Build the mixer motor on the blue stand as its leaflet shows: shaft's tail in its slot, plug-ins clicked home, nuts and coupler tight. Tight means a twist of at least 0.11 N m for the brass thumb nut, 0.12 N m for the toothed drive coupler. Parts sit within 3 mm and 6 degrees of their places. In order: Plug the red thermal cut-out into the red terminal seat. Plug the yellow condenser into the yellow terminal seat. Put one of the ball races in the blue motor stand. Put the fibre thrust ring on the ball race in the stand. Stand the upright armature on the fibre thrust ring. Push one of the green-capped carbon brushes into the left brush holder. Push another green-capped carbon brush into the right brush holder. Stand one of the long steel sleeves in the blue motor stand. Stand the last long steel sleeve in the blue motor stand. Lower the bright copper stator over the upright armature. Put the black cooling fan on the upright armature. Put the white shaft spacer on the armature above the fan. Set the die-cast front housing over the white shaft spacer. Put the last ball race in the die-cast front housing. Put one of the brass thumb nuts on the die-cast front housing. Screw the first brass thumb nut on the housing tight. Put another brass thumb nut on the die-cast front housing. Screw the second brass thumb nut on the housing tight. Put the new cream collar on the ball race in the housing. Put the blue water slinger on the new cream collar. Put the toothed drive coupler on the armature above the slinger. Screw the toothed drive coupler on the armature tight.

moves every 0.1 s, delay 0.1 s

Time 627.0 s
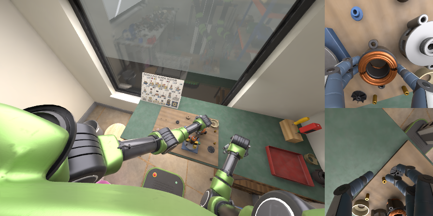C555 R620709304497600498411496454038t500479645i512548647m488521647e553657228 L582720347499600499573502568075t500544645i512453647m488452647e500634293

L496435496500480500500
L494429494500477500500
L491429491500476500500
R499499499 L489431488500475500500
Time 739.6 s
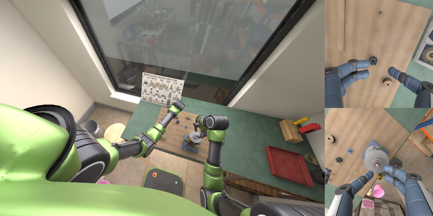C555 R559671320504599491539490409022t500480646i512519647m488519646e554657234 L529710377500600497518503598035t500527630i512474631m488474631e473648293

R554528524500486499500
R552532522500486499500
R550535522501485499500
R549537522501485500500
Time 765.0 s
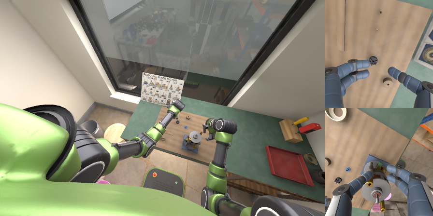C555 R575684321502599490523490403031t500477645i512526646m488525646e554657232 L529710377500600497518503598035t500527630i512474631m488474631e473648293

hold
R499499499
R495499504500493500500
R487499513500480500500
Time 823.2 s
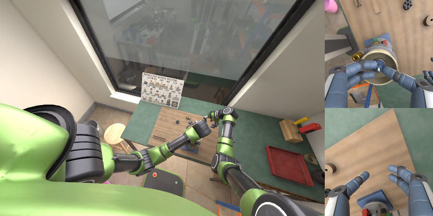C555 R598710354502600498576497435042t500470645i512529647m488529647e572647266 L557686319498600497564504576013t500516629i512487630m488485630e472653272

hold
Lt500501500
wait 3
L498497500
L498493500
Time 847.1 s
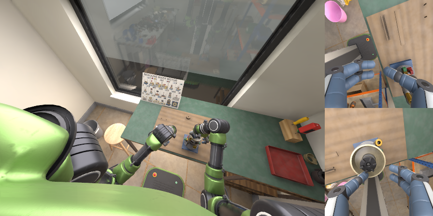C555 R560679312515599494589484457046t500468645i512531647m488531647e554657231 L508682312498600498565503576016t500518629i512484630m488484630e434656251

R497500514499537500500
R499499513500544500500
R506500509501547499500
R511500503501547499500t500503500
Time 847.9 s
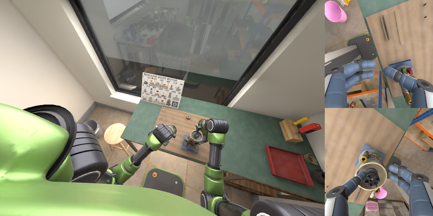C555 R563680315503599484521484404050t500464646i512531647m488531647e554657229 L508682312498600497565503576016t500518629i512484630m488484630e434656250

R496498513500474499500t500506499
R483498516500466499500t500504499
R474499505500464500500t500499500
R473499491500463500500t500497500
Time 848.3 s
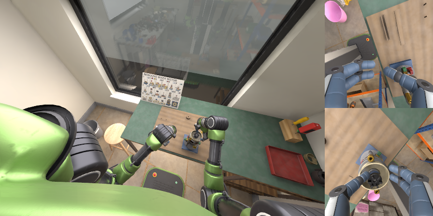C555 R561679320508599486547484413043t500471645i512531647m488531647e554657234 L508682312498600497565503576016t500518629i512484630m488484630e434656250

R484500477500463500500
R497500471500464500500
R507501481500464501500
R510501495500468501500
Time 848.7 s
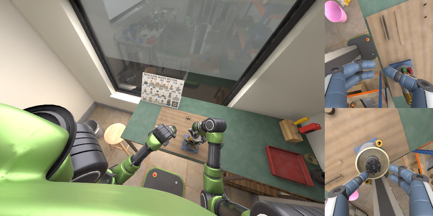C555 R557679313514599491579483442045t500469645i512531647m488531647e554657230 L508682312498600497565503576016t500518629i512484630m488484630e434656250

R507501508500491501500
R502501513500518500500
R500500512500537500500
R501499510500544500500
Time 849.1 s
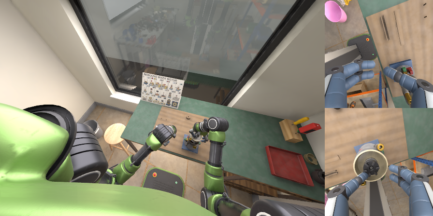C555 R559680315514599491583484446046t500468645i512531647m488531647e554657232 L508682312498600497565503576016t500518629i512484630m488484630e434656250

R506499505500546500500
R510500502501547500500
R513500496501547500500
R514500492501542499500t500504500
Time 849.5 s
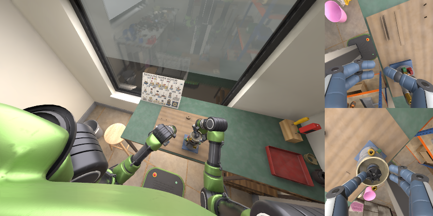C555 R561680317507599486543484411049t500465645i512531647m488531647e554657232 L508682312498600497565503576016t500518629i512484630m488484630e435656250

R514499495501519499500t500505500
R511498503500493499500t500506500
R498497511500474499500t500505500
R484498515500466500500t500502500
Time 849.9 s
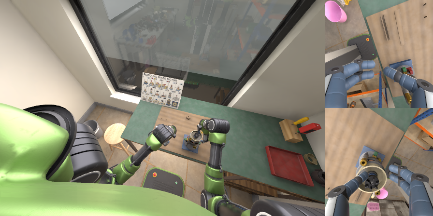C555 R565679317505599485528484405045t500469646i512531647m488531647e554657230 L508682312498600498565503576016t500518629i512484630m488484630e434656250

R474499505500464500500t500499500
R473499491500463500500t500498500
R484499476500463500500
R497500470500464501500
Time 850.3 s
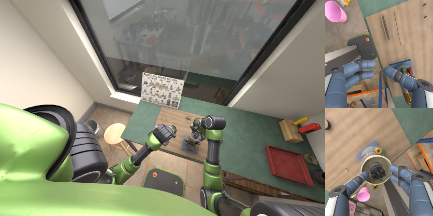C555 R557679317511599488565484426045t500469646i512531647m488531647e554657233 L508682312498600497565503576016t500518629i512484630m488484630e434656250

R507501480500464501500
R510502495500468501500
R507501508500491500500
R502501514499517500500
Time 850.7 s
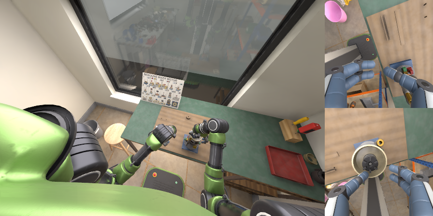C555 R559680313515599494589484457046t500468646i512531647m488531647e554657231 L508682312498600498565503576016t500518629i512484630m488484630e434656251

R500500513499537500500
R501499510500544500500
R506499506501546500500
R510499502501547500500
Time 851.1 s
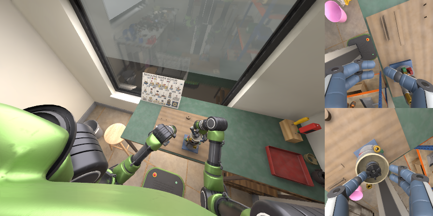C555 R559680316511599487566484427048t500466646i512531647m488531647e555657233 L508682312498600497565503576016t500518629i512484630m488484630e435656250

R514500496501547499500t500503499
R514499492501542499500t500504499
R513499495501519499500t500505499
R512498502501495499500t500506499
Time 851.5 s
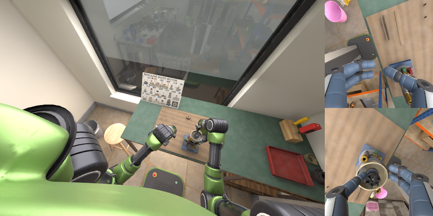C555 R563680316503599484521484403049t500465645i512531647m488531647e554657230 L508682312498600497565503576016t500518629i512484630m488484630e434656250

R508498505500485499500
R504498504500489500500t500501500
Rt500499501
Rt500498501
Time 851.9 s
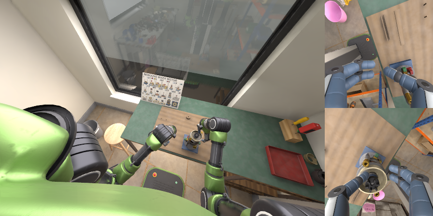C555 R566679317505599485531484406044t500470645i512531647m488531647e554657232 L508682312498600497565503576016t500518629i512484630m488484630e434656250

hold
hold
R489499505500488500500t500503500i500498500m500498500
R479500511501475501500t500508498i500494499m500494499
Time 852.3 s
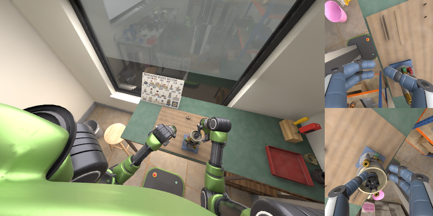C555 R566679317505599485532484407046t500468646i512531647m488531647e554657232 L508682312498600497565503576016t500518629i512484630m488484630e434656250

R476502508506462504500t500503499i500497499m500497499
R480505500510456508500t500499500i500499500m500499500
R487505494508456508500
R494503495505460505500i500501501
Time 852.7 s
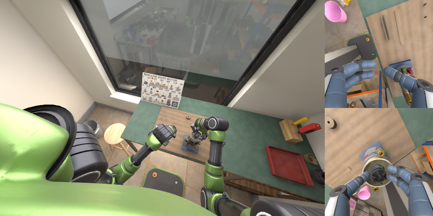C555 R559680319505600494570492429039t500472645i512527646m488528646e554657232 L508682312498600497565503576016t500518629i512484630m488484630e434656250

R498501497502467502500
R499500499500474501500
R499500500500484501500
R499500500500492500500
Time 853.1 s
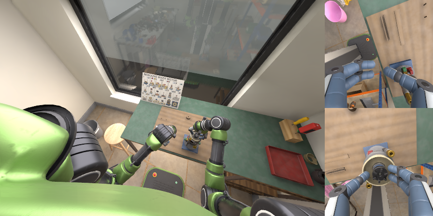C555 R557681319504600499592496460041t500471645i512528647m488529647e555657234 L508682312498600497565503576016t500518629i512484630m488484630e434656250

R500500499
hold
hold
hold
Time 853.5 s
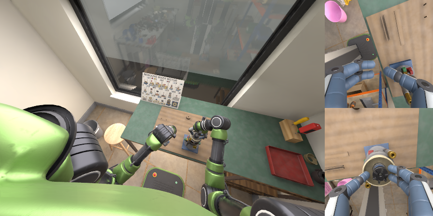C555 R557681319504600499593496464040t500471645i512528647m488529647e555657235 L508682312498600497565503576016t500518629i512484630m488484630e434656250

Rt500508500i500491500m500492500
Rt500511500i500487500m500488500
Rt500511500i500487500m500488500
Rt500501500i500499499m500499500
Rt500506497i500496497m500497498
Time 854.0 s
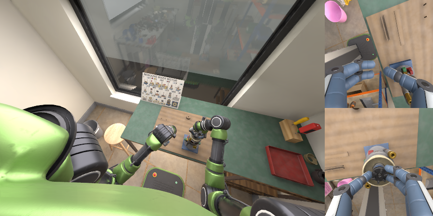C555 R557681319504600499593496464026t500478646i512521648m488521647e555657235 L508682312498600497565503576016t500518629i512484630m488484630e434656250

Rt500512495i500491496m500493497
Rt500515494i500488496m500489496
Ri500488496
Rt500514495i500486496m500488496
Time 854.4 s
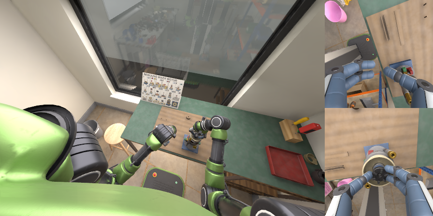C555 R557681319504600499593496464025t500479645i512521647m488521646e555657235 L508682312498600497565503576016t500518629i512484630m488484630e434656250

hold
R499498499500506500500
R500499499500516500500
R500499499500527500500
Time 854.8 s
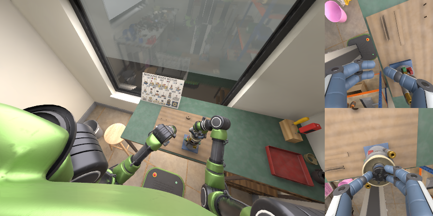C555 R557681319504600499592496461024t500479644i512520647m488521646e555657235 L508682312498600497565503576016t500518629i512484630m488484630e434656250

R500499499500537500500
R500499499500543500500
R500499499501546500500
R500498499501544500500
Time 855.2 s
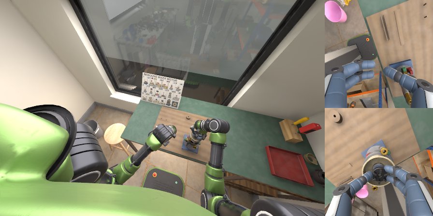C555 R558681319503600497567495426024t500479644i512520647m488521646e554657230 L508682312498600497565503576016t500518629i512484630m488484630e434656250

R500499499501540500500
R499499499501530500500i500489496m500487496
Ri500492497m500485495
hold
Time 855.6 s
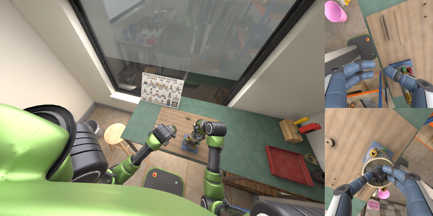C555 R558681320501600497530496405023t500479644i512516646m488523647e552657225 L508682312498600497565503576016t500518629i512484630m488484630e433656250

R496499498500503500500
hold
hold
R497499498500494500500
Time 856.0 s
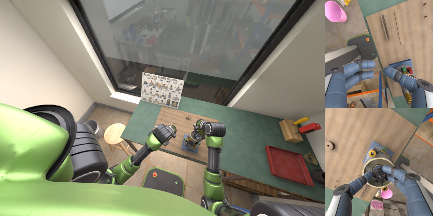C555 R558681320501600497526497404023t500479644i512516646m488523647e552657225 L508682312498600497565503576016t500518629i512484630m488484630e433656250

R498499499500486500500
R498499499500479500500
R498499499500476500500
R498499499500476500500
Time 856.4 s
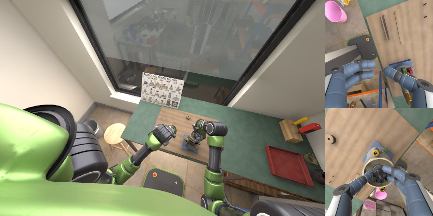C555 R558681320502600497542497409023t500479644i512516646m488522647e553657226 L508682312498600497565503576016t500518629i512484630m488484630e434656250

R498499499499478500500
R498499498500485500500
hold
hold
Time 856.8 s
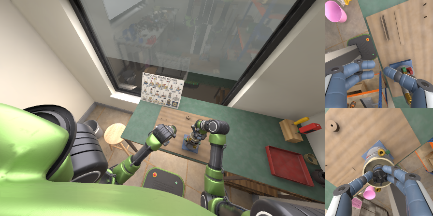C555 R558681320503600498561497421023t500479644i512516646m488522646e553657228 L508682312498600497565503576016t500518629i512484630m488484630e434656250

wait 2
Rt500507498i500497499m500492498
Rt500501500i500499500m500499500
Rt500498500i500501500m500501500
Rt500497500i500503500m500503500
Rt500497500i500504500m500504500
R499499499t500497500i500504500m500504500
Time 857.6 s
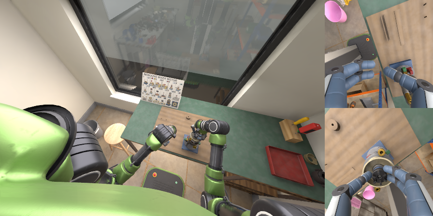C555 R558681320502600498562497421029t500476645i512519646m488525647e553657228 L508682312498600497565503576016t500518629i512484630m488484630e434656250

Ri500503500m500501500
Rt500499500
Rt500499500i500504500
Ri500504500
Rt500498500i500504500
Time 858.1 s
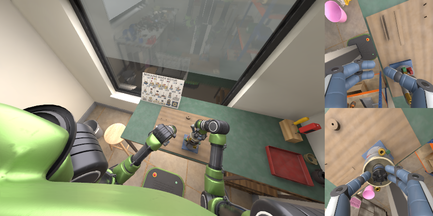C555 R558681320502600498562497422034t500474645i512523646m488527647e554657229 L508682312498600497565503576016t500518629i512484630m488484630e434656250

hold
Rt500499501
hold
R500497499
R500494499
R499488499
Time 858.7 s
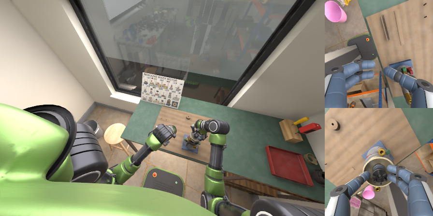C555 R558681320503600498562497422038t500472646i512527646m488527647e554657229 L508682312498600497565503576016t500518629i512484630m488484630e434656250

R499482499
R499482499
R500488498
hold
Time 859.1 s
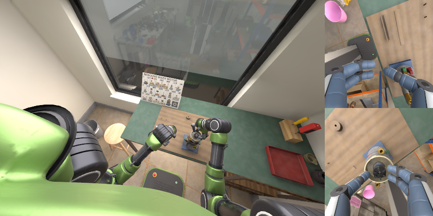C555 R558676320503600498562497422038t500472646i512527646m488527647e554657231 L508682312498600497565503576016t500518629i512484630m488484630e434656250

R500498499
hold
hold
R505491496t500496500i500504500m500504500 Lt500504500i500495500m500495500
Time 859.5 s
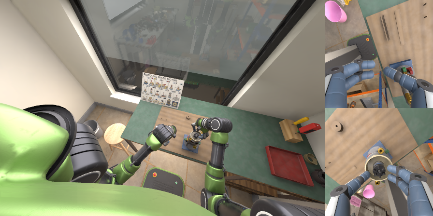C555 R558675320502600498562497422038t500472646i512527646m488527647e554657231 L508682312498600497565503576016t500518629i512484630m488484630e434656250

R511481493t500488500i500512500m500512500 Lt500513500i500486500m500487500
R521471489t500485500i500515500m500516500 Lt500520508i500479508m500479508
R530466484499500500500i500512500 Lt500521514i500478515m500478515
R538467480 Lt500514512
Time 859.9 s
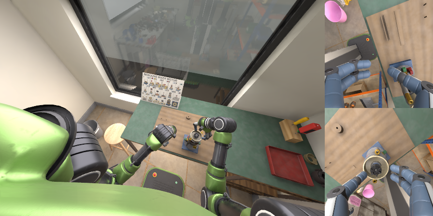C555 R562670318502600498562497422057t500462646i512536647m488536647e555657233 L508682312498600497565503576039t500529631i512472632m488473632e434656250

R544474476500500499500 Lt500507507
R548488475501500497500
R549501474502500496500 Lt500501501
R543514476500500498500
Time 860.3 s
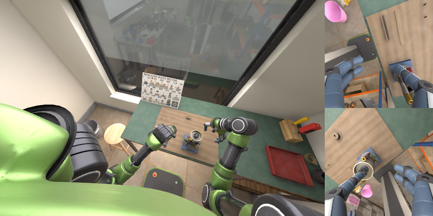C555 R576661311503600499562497422069t500457646i512542646m488543647e557657235 L508682312498600497565503576069t500544644i512457645m488457645e434656250

R536520480499500501500
R526522486498500502500
R518519490498500502500
R509512494
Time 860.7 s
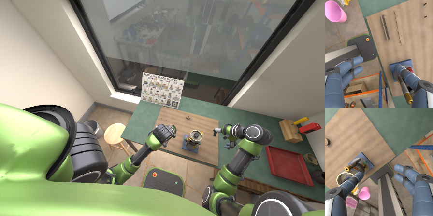C555 R589666304503600498562497422069t500457646i512542646m488543647e557657232 L508682312498600497565503576070t500544644i512457645m488457645e434656250

hold
R500501499
hold
hold
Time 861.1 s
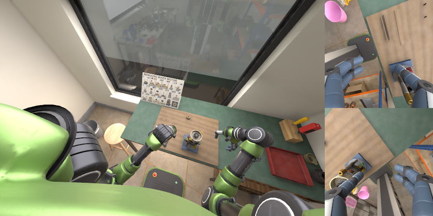C555 R592670303502600497562497422069t500457646i512542646m488543647e556657231 L508682312498600497565503576070t500544644i512457645m488457645e434656250

hold
hold
hold
hold
